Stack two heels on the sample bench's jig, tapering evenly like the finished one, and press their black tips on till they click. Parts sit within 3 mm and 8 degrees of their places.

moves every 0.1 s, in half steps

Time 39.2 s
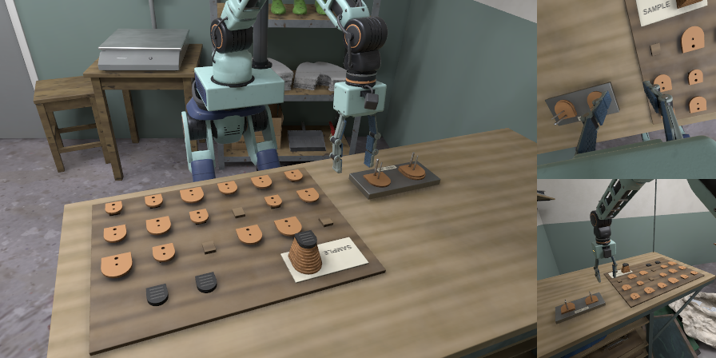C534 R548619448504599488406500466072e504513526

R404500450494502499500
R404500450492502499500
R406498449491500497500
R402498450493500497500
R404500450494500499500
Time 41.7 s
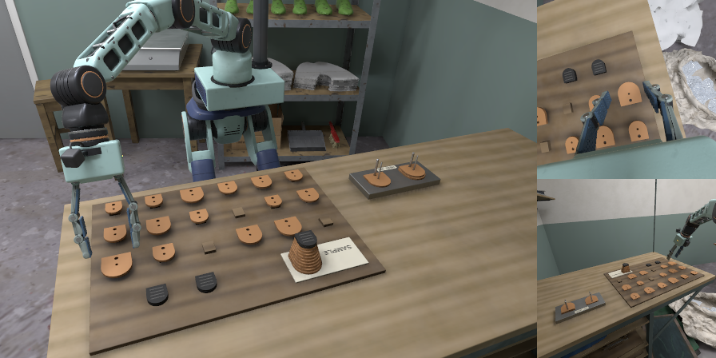C534 R427629387514591461406500466072e442546498

R498512498
R500506500
hold
hold
hold
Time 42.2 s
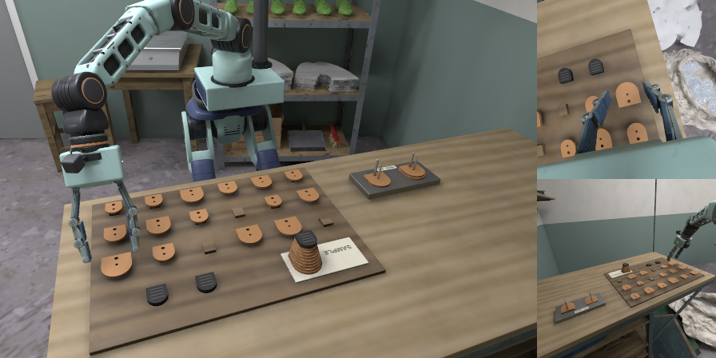C534 R427631387514591460406499466072e441547498

R506512497
R507526495
R505534495
R502532498500502500500
R500520498
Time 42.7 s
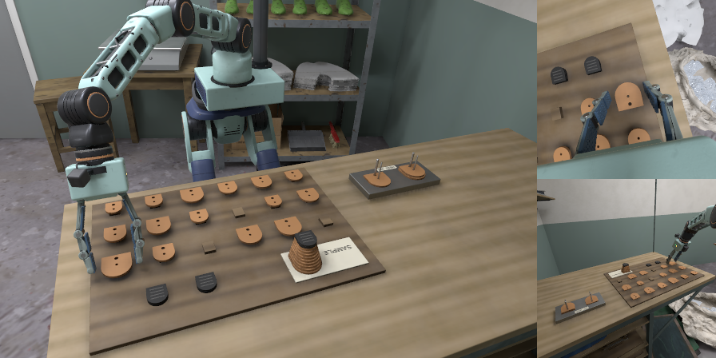C534 R428637386514591460406499467072e442550496

R500510500
hold
hold
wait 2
R500500500500500500476
hold
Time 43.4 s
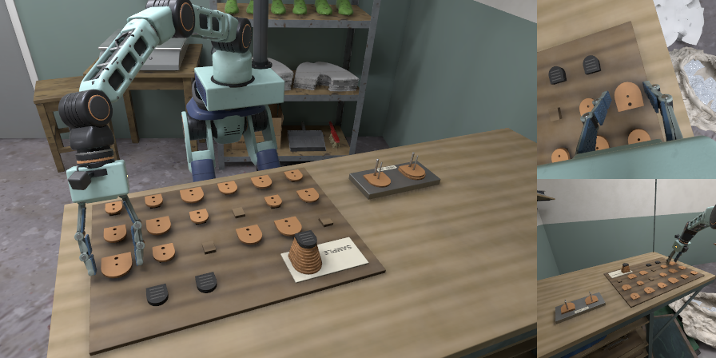C534 R428638386514591460406499467072e442551496

hold
hold
hold
hold
R500492500
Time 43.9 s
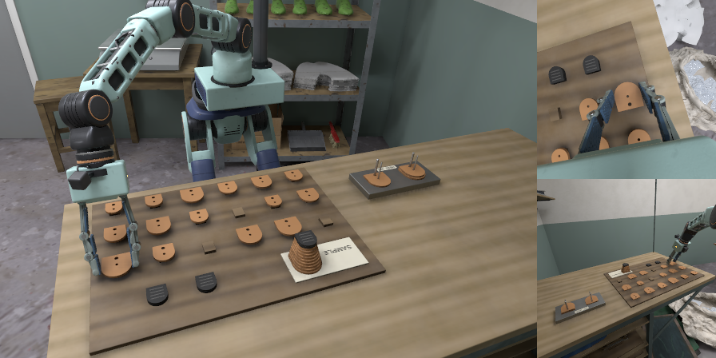C534 R428638386514591460406499467056e442551496

R500478500
R502454502
R509428505
R527418516
R553430533
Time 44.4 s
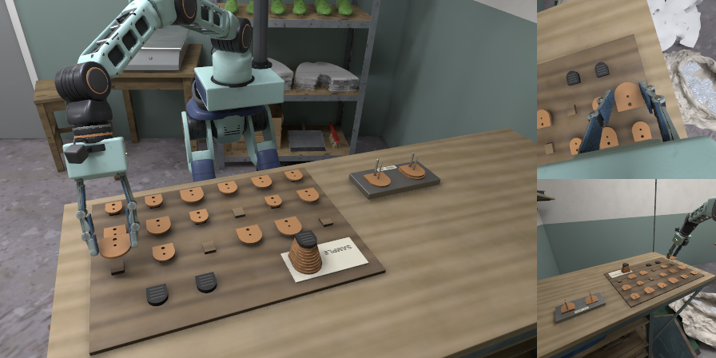C534 R430624388514591460406499467056e444542499

R577454543
R592478549
R597496552
R597502552
R595500553
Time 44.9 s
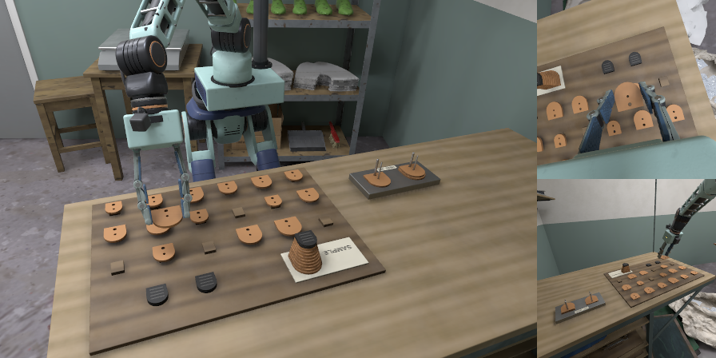C534 R454618400513590459406499467056e455520510

R595500555
R593500553
R595502553
R597502552
R595500553
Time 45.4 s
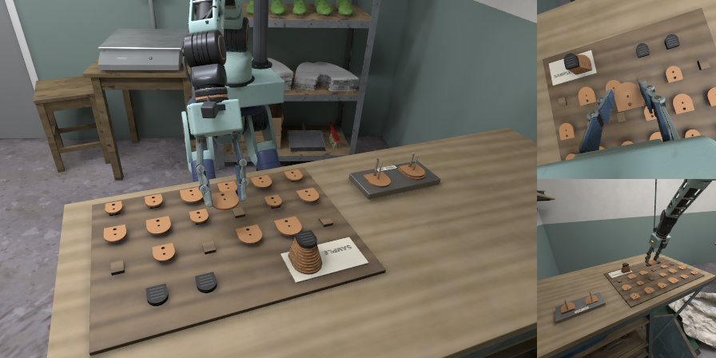C534 R481618415513590459406499467056e468509520

R595500553502498500500
R595500553
R597502552
R595500553
R595500553
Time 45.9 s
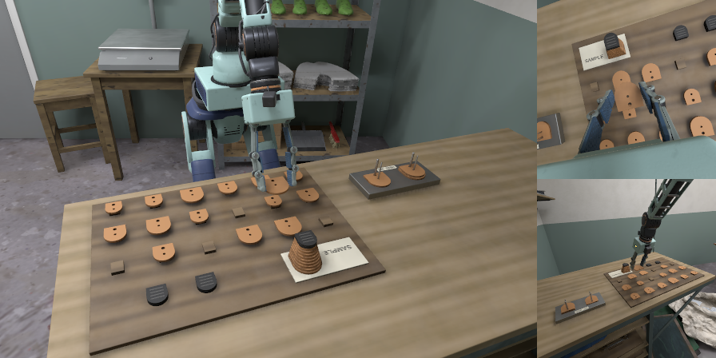C534 R507618429514591460406499466056e481504528

R595500553
R595502553502500498500
R597500552
R597500552
R597502554
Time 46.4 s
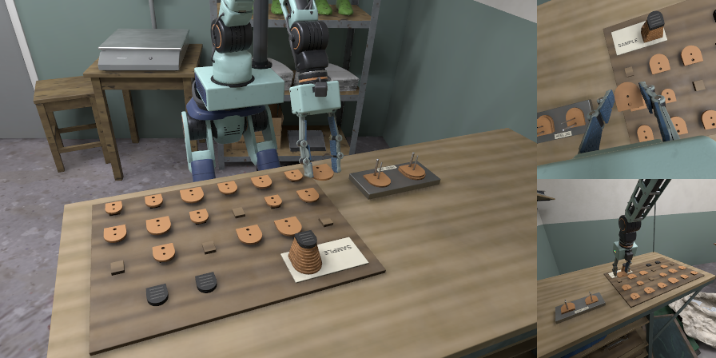C534 R533618443514591460406500466056e494502537

R595502553
R595500553
R597500552
R592500551
R584502546e549512529
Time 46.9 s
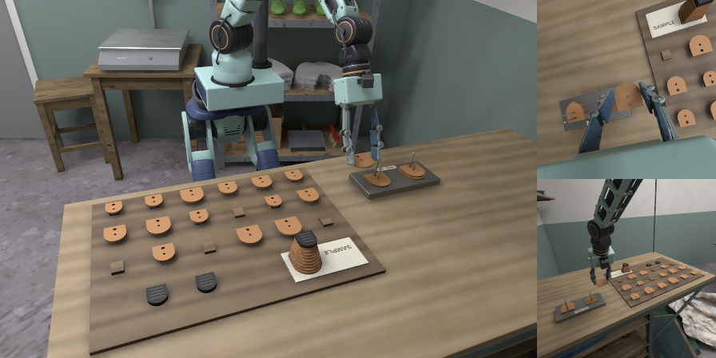C534 R560618457514591460406500466056e508504545

R573506540
R555508530
R531512518
R515512508
hold
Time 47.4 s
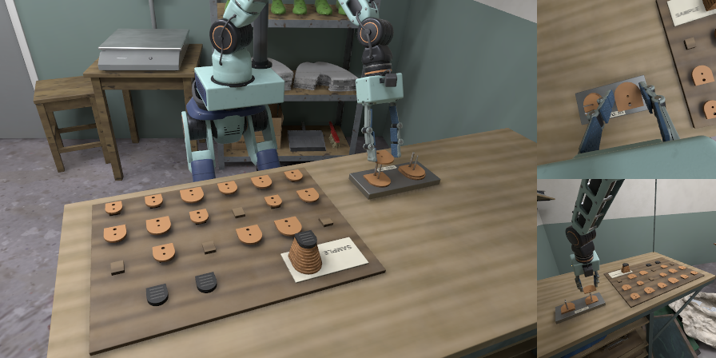C534 R572620464514590460406500466056e516507549

hold
R500500500
hold
hold
hold
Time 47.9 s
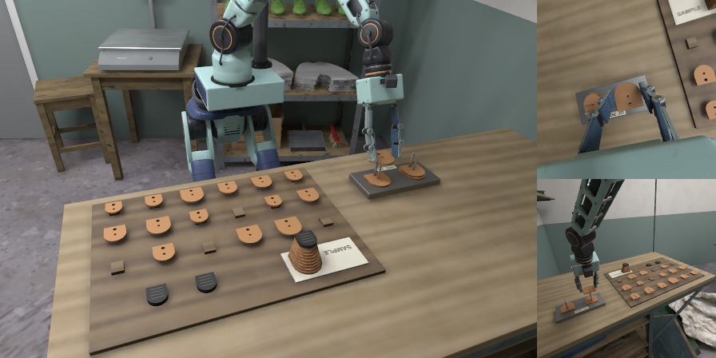C534 R572621464514591460406500466056e516507549

R500504500500500502500
R500510498501500504500
R502510498
R500508498
R500508500
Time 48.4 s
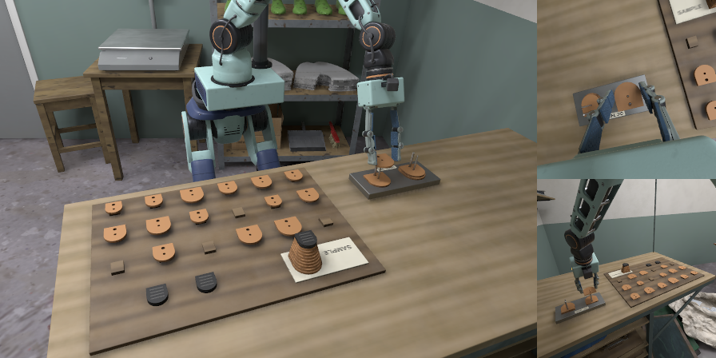C534 R572623464513591460406498466056e518508548

R500510500
hold
hold
hold
R498510500
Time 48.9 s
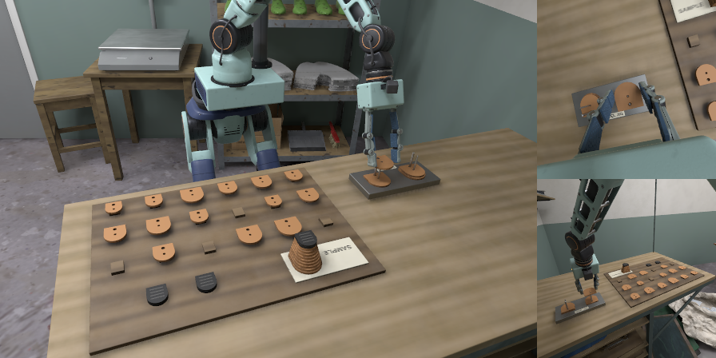C534 R573624464513591460406499466056e518509548

R498522500
R500530500
R500532500
R500532500
R500530500
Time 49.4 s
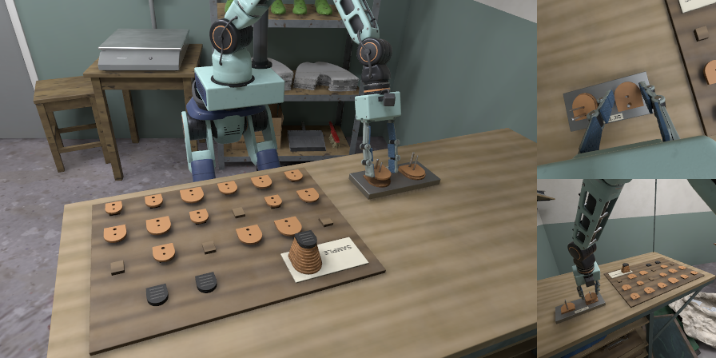C534 R572632464513591460406498466056e521512546

R500524500
R500516500
hold
R500502500
hold
hold
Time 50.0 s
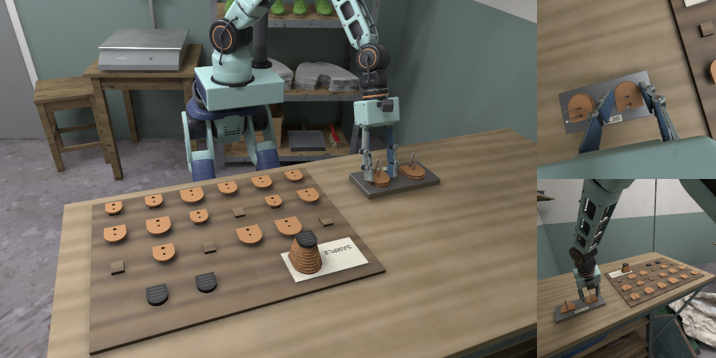C534 R572635464513591460406499466056e523513545

R500502500500500500513
hold
hold
hold
R500490500
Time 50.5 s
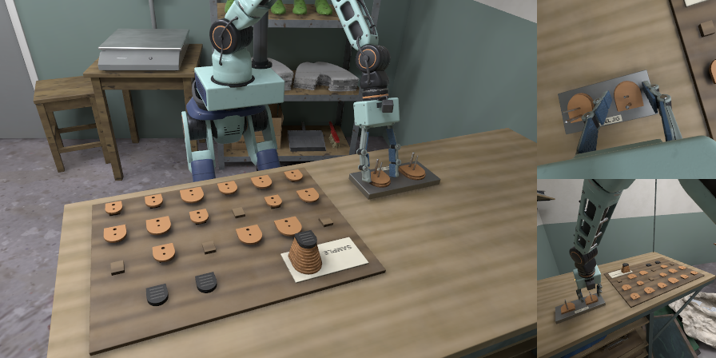C534 R572635464513591460406499466069e523513545

R500476500
R498454498
R493428495
R474426478504500501500
R445452456509500503500
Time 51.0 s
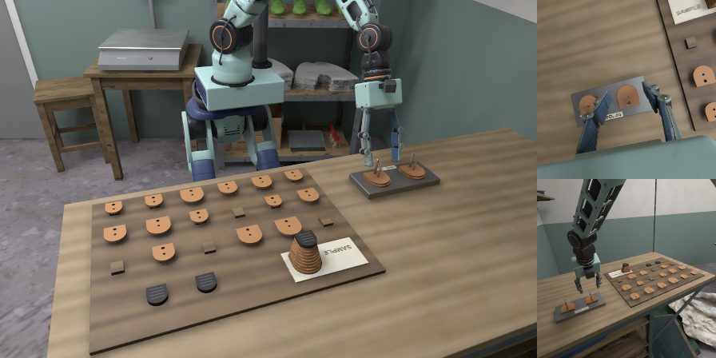C534 R570621462513591461406499466069e516507547

R422482437515500504500
R415494432517500506500
R415500432517500506500
R415500432517500506500
R413500430517500506500
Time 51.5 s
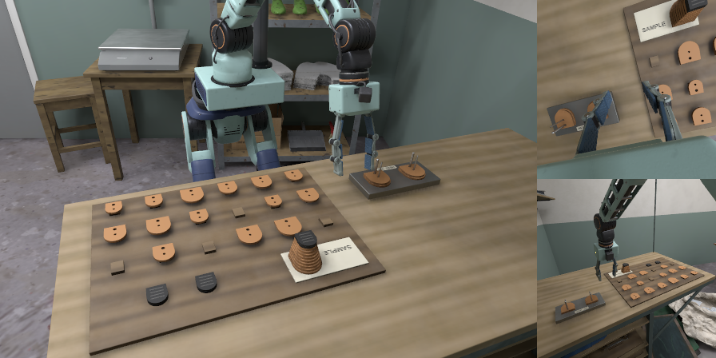C534 R548619444508597475406499466069e505510531

R413500430517500508500
R415502432517500508500
R415504432517500506500
R415510434517500506500
R417524433517500506500
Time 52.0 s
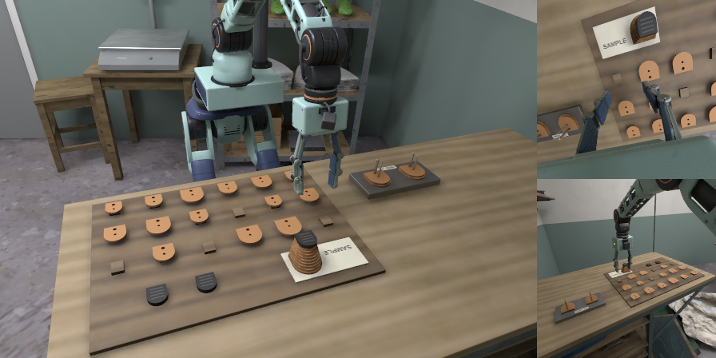C534 R524620426503600492406500466069e497523512

R435540445513500504500
R454552462509500505500
R475548479505500503500
R489536492
R495520497
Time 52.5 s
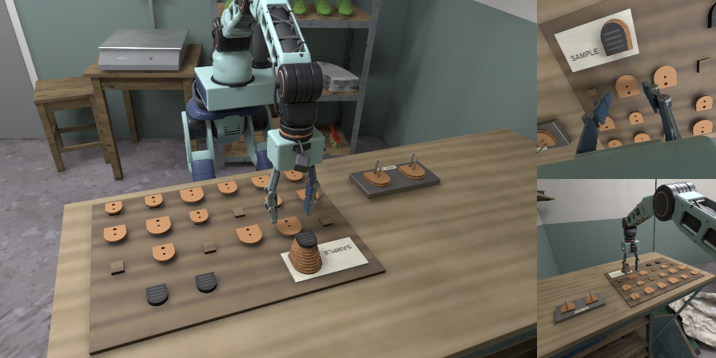C534 R512631417500600501406500466069e493539500

R502508498
hold
hold
hold
hold
R498512502
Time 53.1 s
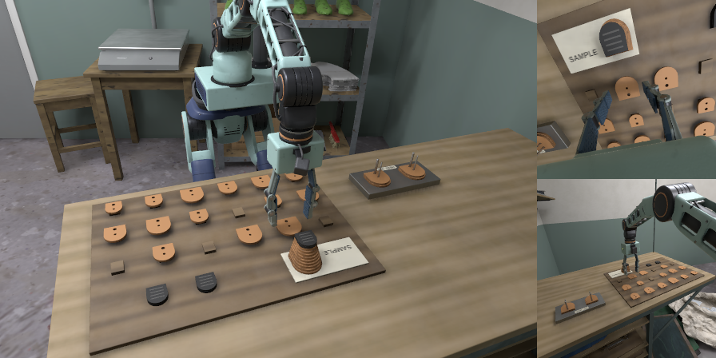C534 R512632417500600500406500466069e494539500

R498524502
R498528500
R500522500
R500514500
R502508500498500500500
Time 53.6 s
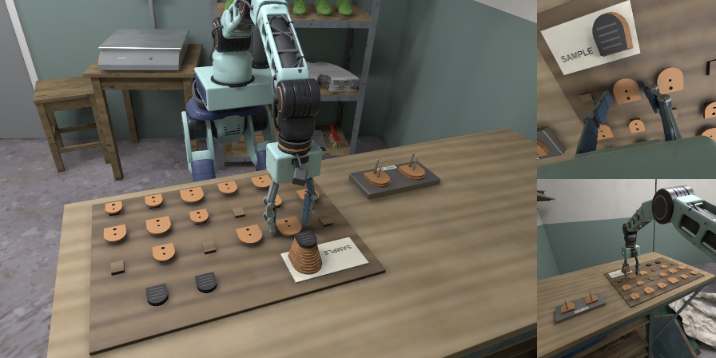C534 R512638417500600501406500466069e494541499

hold
hold
hold
hold
R498500500500500500476
hold
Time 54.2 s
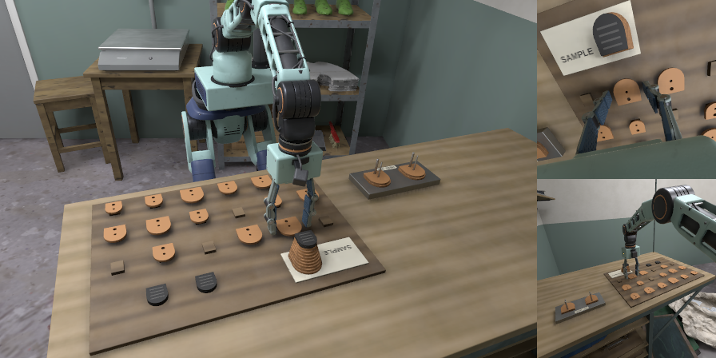C534 R512638417499600500406499466069e494540499

R500500500
hold
hold
hold
R500492500
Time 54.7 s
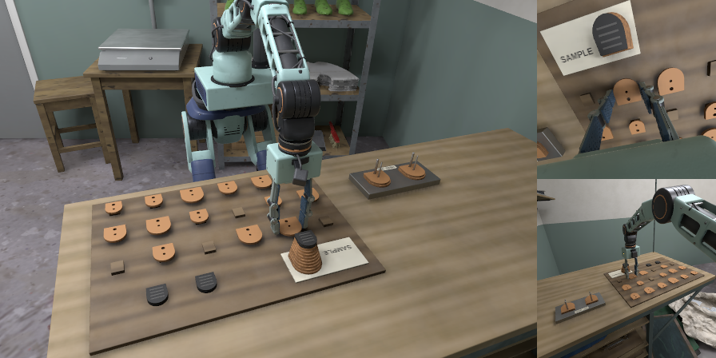C534 R512638417499600500406499466053e494540499

R500478500
R502454502
R507430507
R527422518
R552434535
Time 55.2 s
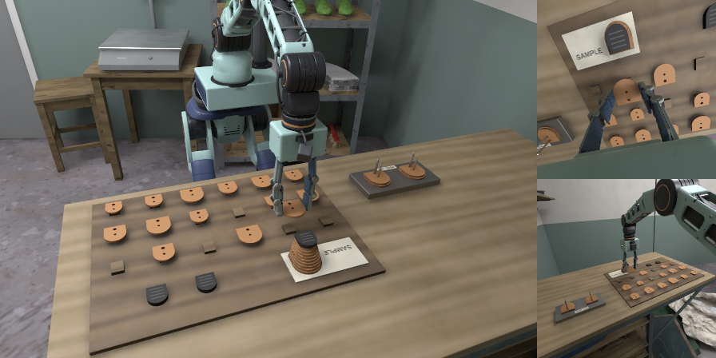C534 R513627418500600499406499466053e494534503

R574458550502500500500
R585482556
R590496559
R590500559
R590500559
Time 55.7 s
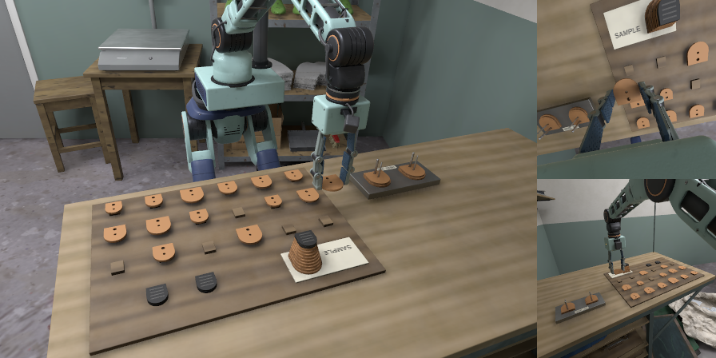C534 R535619432500600500406499466053e504526512

R590500559
R587500558
R588500560
R590500559
R590500559
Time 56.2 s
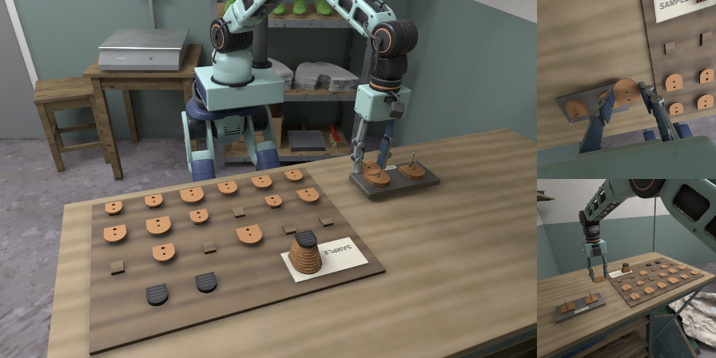C534 R562619450500600500406499466053e515525520

R590500559
R587500558
R587500558502500498500
R590500559
R581502555
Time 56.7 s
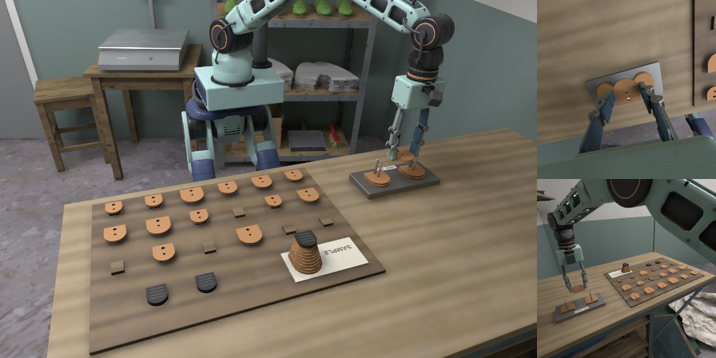C534 R584619464500600500406500466053e526529527

R567506545
R547510531
R527512518
R511512508
R504506501
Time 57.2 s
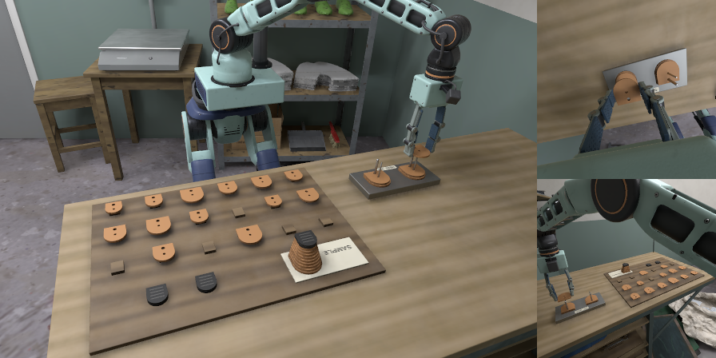C534 R598621473500600500406500466053e532534529

R502502500
hold
hold
hold
R498504502
R497508505
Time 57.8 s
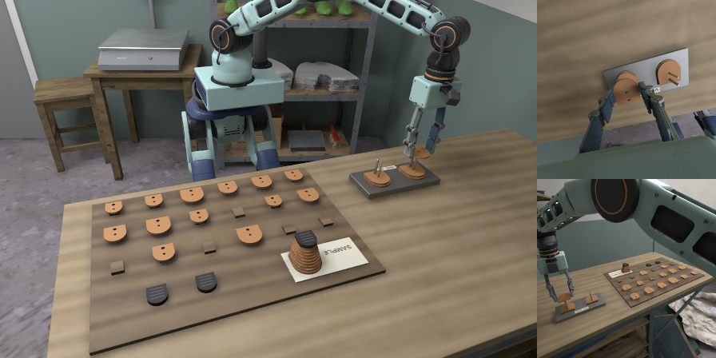C534 R598622474500600500406500466053e532534529

R498510502
R500510500
R500510500500502502500
R500508500
hold
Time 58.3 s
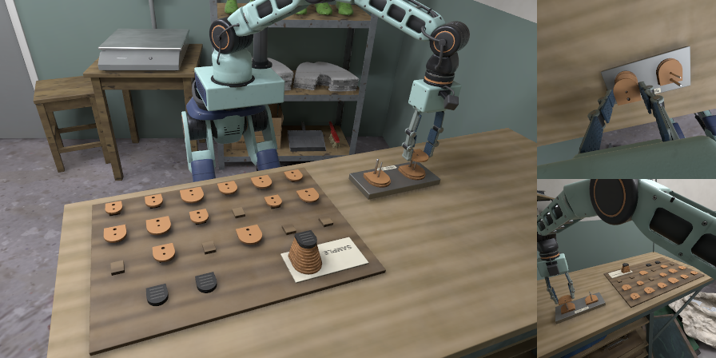C534 R598625474499600500406500467053e532535529

R500502500
hold
hold
R500508500
R500518500
R498526500
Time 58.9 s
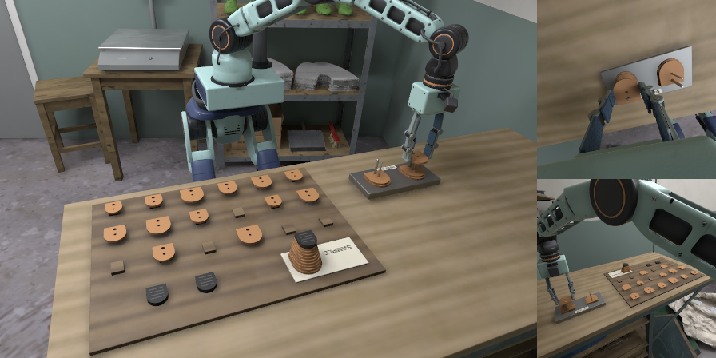C534 R598627474499600500406500467053e533535529

R500528498
R500528498
R498528500
R498520500
R500514498
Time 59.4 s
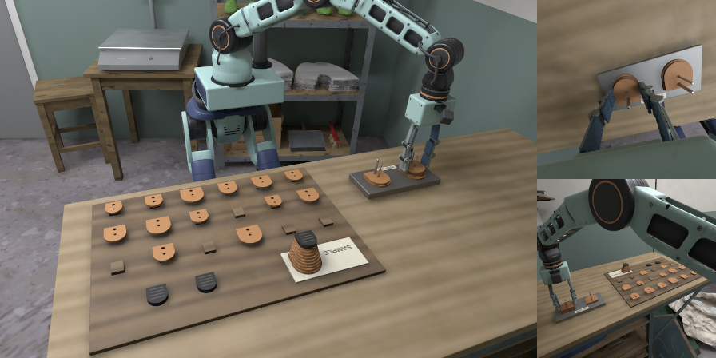C534 R598633474500600500406500467053e534538528

R500508498
hold
hold
R498500500500500500516
hold
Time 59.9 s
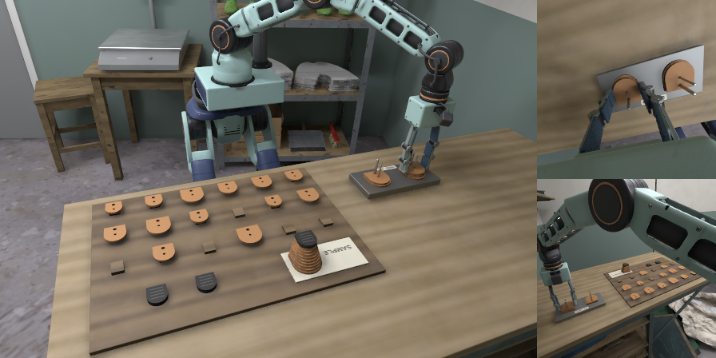C534 R598635474500600500406500467056e534538528

hold
R502500500
hold
hold
R500492500
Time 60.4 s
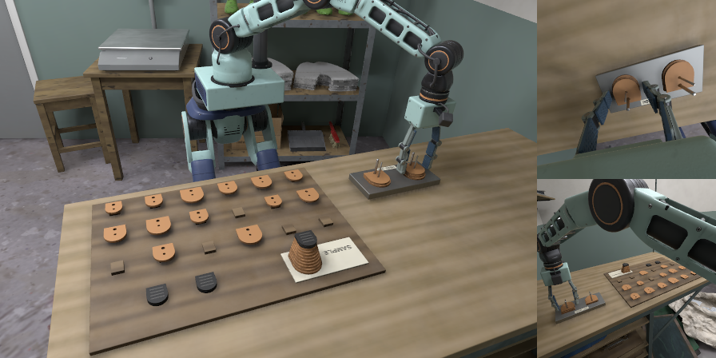C534 R598635474500600500406500467069e534538528

R500478500
R496454499e496480513
R488432498e488468514
R465434495e471454510
R427458485
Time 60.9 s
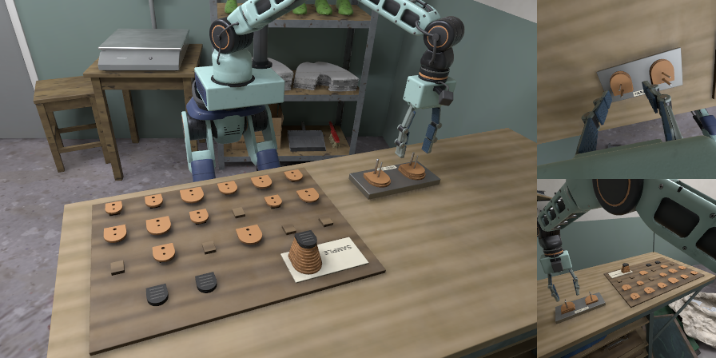C534 R594622473500600500406500467069e530531531

R404484478
R396494477
R394500477
R396500477
R396500477
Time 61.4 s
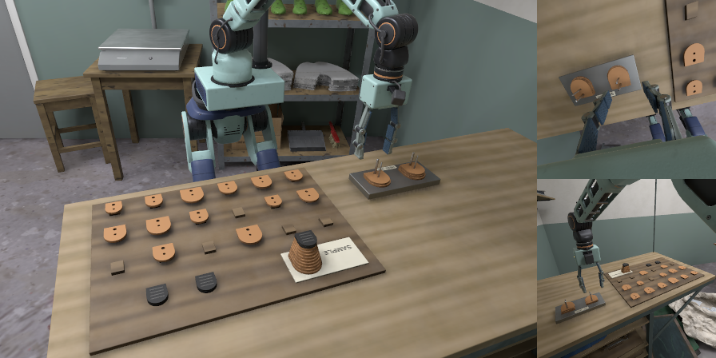C534 R564620466500600500406500467069e515516531

R396500477500498502500
R396500477
R397500477
R396498479
R396500477498500500500
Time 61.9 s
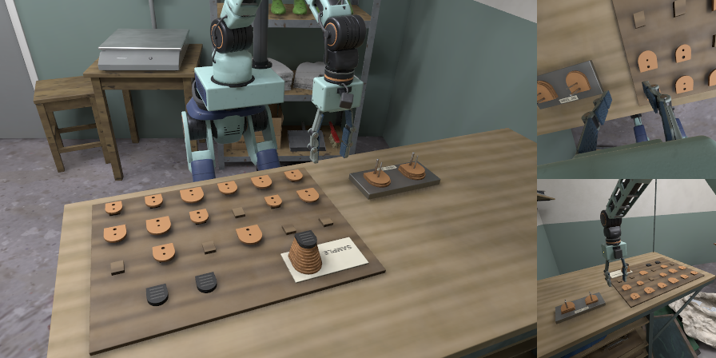C534 R535620461500600500406500466069e502508531

R396500477
R397500477
R397500477
R395498475
R396500477
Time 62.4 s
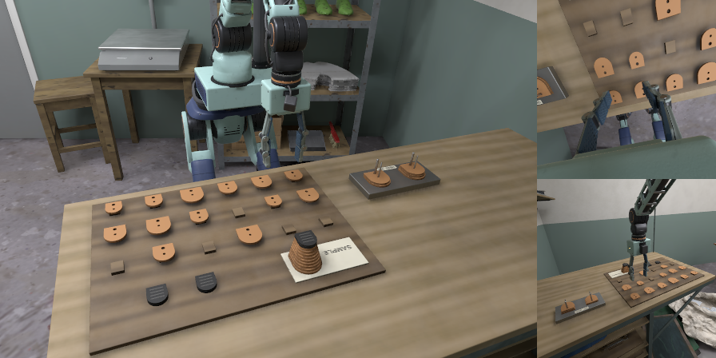C534 R506619454501600500406500466069e490505530

R396500477
R396500477
R394500477
R393500475
R396502477
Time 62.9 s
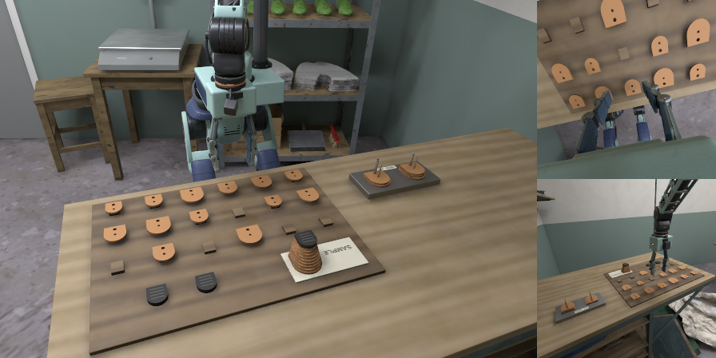C534 R477619448500600500406500466069e479505526

R400510478
R402522478
R418534480
R443544486498500502500
R467544493
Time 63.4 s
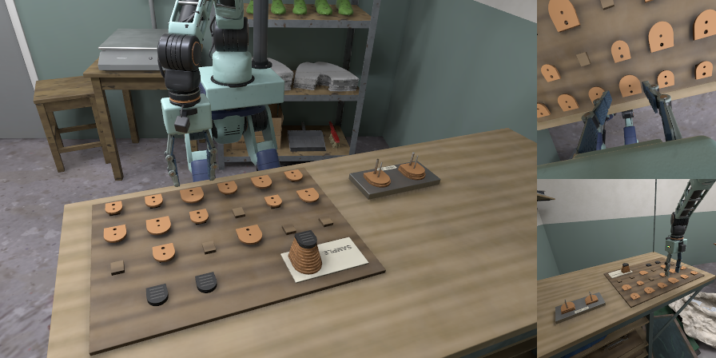C534 R456628444500600500406500466069e470510518

R486534498
R496522499
hold
hold
R500500500
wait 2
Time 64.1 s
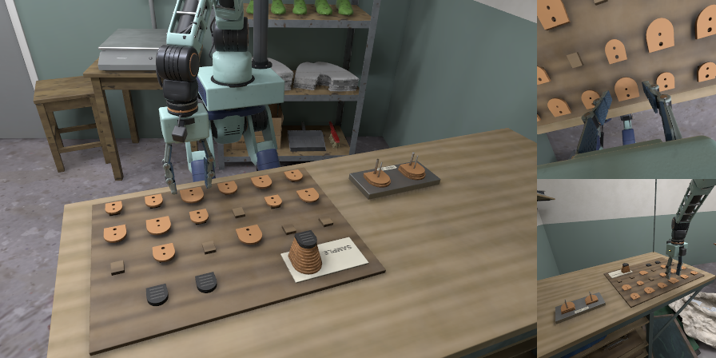C534 R454632444500600499406499466069e469512516

R500512502
R501524504502500500500
R501526504
R500522500
R500514500
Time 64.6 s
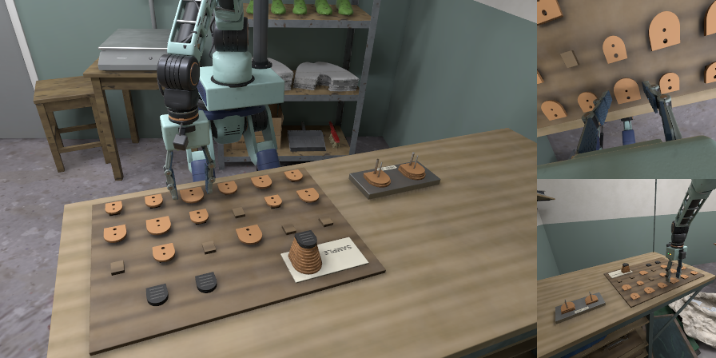C534 R455636444500600500406500466069e469514514

R500508500
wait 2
R500500500
hold
R500500500500500500476
hold
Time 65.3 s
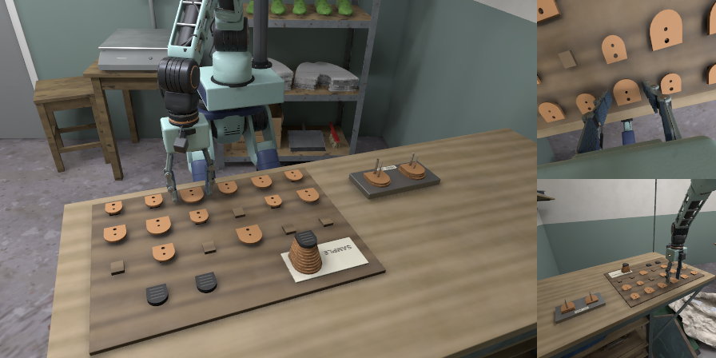C534 R455638444500600500406500466069e469515514

hold
hold
hold
hold
R500498500
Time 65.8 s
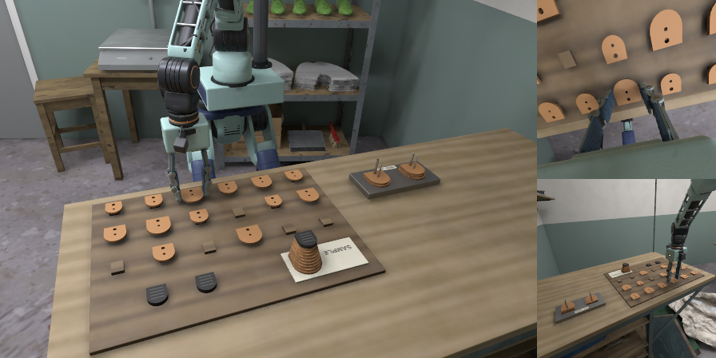C534 R455638444500600500406500466053e469515514

R500484500
R502466500
R510440502
R523422505
R552428510
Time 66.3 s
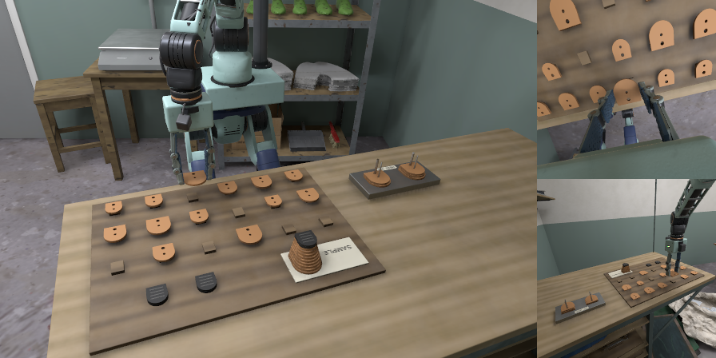C534 R458624445500600500406500466053e471510519

R581450514
R600476518
R608492520e547490519
R610502520
R610502518
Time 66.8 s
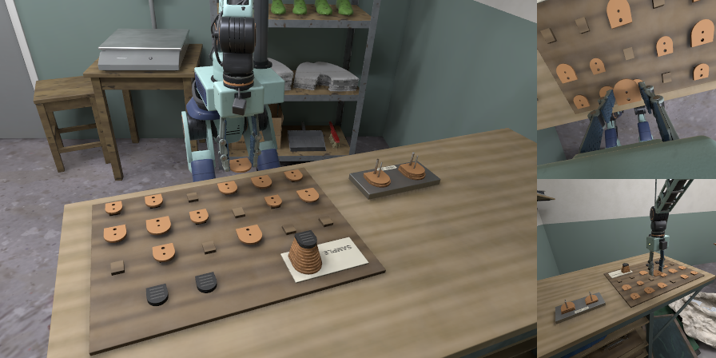C534 R486619450499600500406499466053e482505526

R608500518
R608500520
R610500520500500498500
R608500518
R608500518
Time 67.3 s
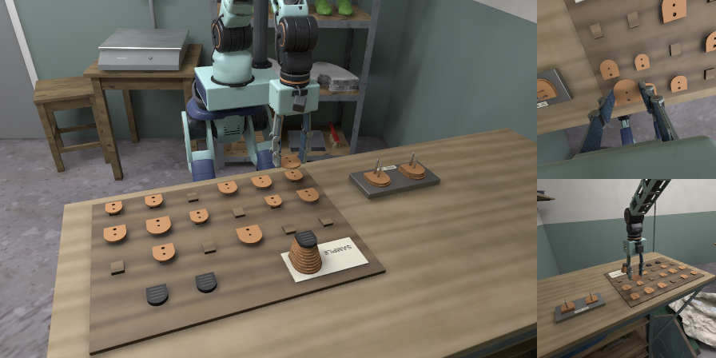C534 R516619454500600500406500466053e492506529

R610500520
R610500520
R610500520
R608502518
R610502518
